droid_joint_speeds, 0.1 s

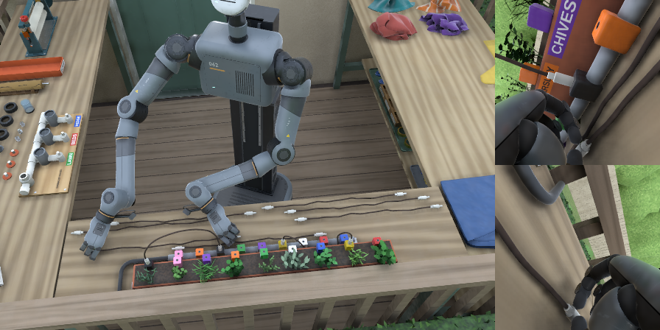R joints 44 38 -62 52 -3 -33 51, 768 -333 10, 31 -49 -81, 94 26 20, 0, tips 18 35 106, 25 59 107, 6 44 73, -13 40 66. L joints 32 8 -54 69 -21 -111 76, 548 140 10, -18 55 -82, -78 -59 -22, 0, tips 17 -37 105, 25 -59 107, 6 -44 72, -13 -40 64. Torso joints 735. Base. Camera 1218 467 1412, -56 -22 -80, -33 94 -3

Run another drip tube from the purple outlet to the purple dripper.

[-0.02, -0.01, 0.01, -0.02, -0.05, 0.02, 0.04, 0.95, 0.000, 0.000, 0.000, 0.000, 0.000, 0.000, 0.000, 0.000, 0.000, 0.000, 0.000, 0.000, -0.02, -0.02, -0.02, 0.01, -0.02, -0.01, 0.02, 0.93, -0.002, 0.010, 0.000, 0.000, 0.000, 0.000, 0.000, 0.000, 0.000, 0.000, 0.000, 0.000, 0.000, 0.000, 0.000, 0.00]
